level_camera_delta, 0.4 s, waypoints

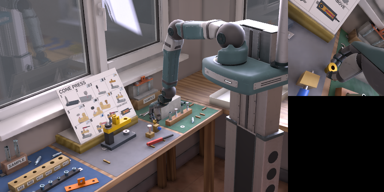R 14 1034 2071, 0 100 0, -57 0 82, 24, tips 15 25 125, 24 65 126, 6 64 126. Base. Camera 1070, -2 39 92, 100 5 0

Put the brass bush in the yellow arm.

R500497500500500500483t501512497i499495498m500495498 B500500500
